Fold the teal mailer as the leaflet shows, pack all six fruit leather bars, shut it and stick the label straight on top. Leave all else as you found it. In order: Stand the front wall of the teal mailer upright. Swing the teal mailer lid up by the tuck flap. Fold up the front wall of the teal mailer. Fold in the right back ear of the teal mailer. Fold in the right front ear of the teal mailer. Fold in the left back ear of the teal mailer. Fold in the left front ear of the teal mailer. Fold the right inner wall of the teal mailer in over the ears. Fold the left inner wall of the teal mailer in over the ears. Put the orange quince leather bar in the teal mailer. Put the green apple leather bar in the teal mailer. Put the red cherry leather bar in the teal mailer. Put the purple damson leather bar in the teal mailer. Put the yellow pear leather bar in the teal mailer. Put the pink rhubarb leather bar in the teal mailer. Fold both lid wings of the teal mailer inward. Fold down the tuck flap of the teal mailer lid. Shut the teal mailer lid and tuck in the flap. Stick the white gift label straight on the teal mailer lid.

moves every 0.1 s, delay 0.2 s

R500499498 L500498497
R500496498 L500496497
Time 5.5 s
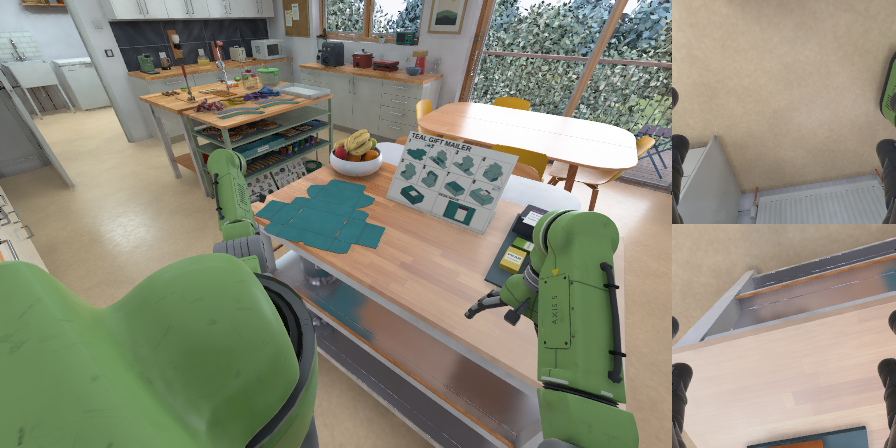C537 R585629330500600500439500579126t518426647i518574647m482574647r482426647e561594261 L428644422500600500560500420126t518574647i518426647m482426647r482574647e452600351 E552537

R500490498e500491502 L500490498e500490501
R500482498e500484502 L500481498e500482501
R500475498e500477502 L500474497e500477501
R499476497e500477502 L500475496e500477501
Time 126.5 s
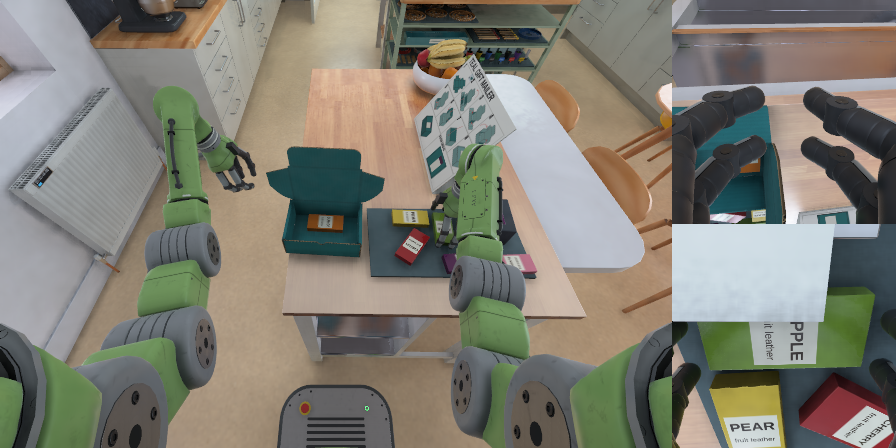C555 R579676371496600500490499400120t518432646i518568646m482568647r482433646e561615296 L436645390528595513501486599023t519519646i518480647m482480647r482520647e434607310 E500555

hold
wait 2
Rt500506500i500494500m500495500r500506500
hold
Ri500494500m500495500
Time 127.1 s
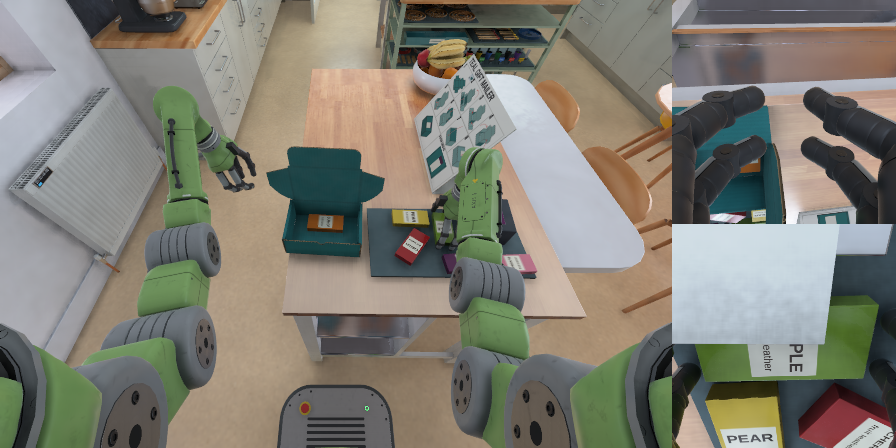C555 R580678371496600500490500400120t518432646i518568646m482567647r482433646e561616296 L436645390528595513501486599023t519519646i518480647m482480647r482520647e434607310 E500555

Rt500502500i500494500m500496500r500505500
Rm500495500r500500501
Rt500498501i500498501m500499500r500502501
Rt500507502i500486502m500487502r500515502
Rt500517503i500474502m500476502r500530501
Rt500524501i500463499m500465500r500538499
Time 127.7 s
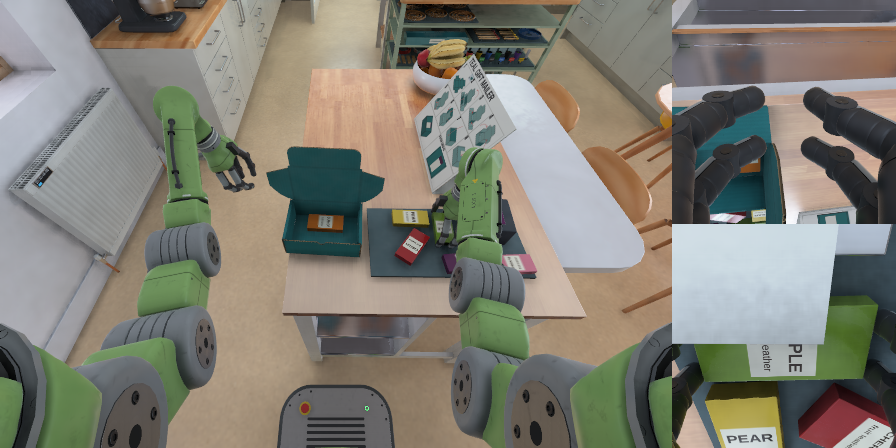C555 R580678371496600500490500400109t518436647i518561646m482561647r482437647e561616296 L436645390528595513501486599023t519519646i518480647m482480647r482520647e434607310 E500555

Rt500522501m500465500
R497492499
R493478499
R492467500
R493463500
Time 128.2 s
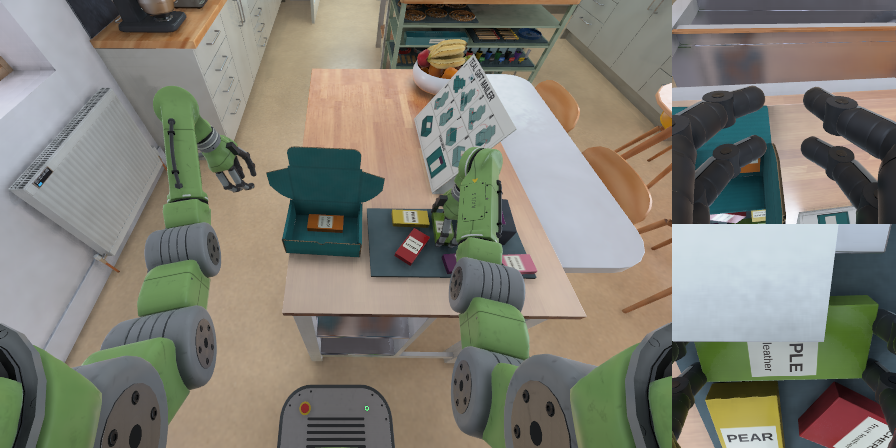C555 R579677371496600500490500400104t518439647i518559647m482559647r482440647e561615296 L436645390528595513501487599023t519519646i518480647m482480647r482520647e434607309 E500555

R496471499
R498485499
R500496499
hold
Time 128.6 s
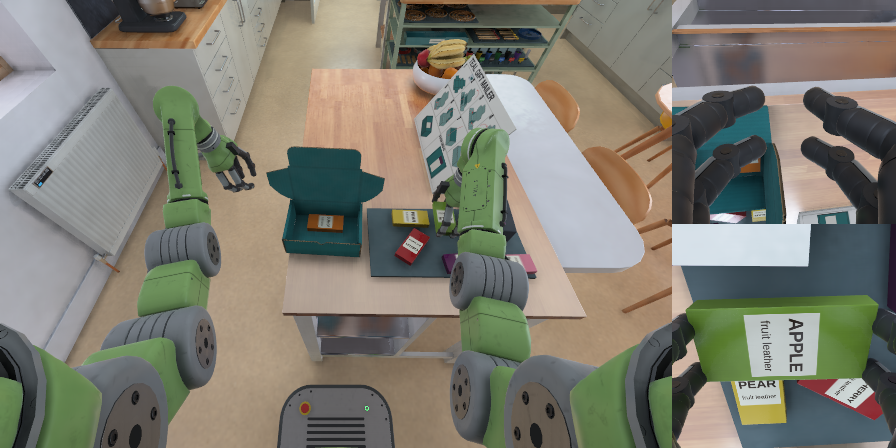C555 R577664371497600501490500400104t518439647i518559647m482559647r482440647e560611296 L436645390528595513501487599023t519519646i518480647m482480647r482520647e434607310 E500555

hold
R496487497500502500500
R488476493500506500500
R468480485500516500500
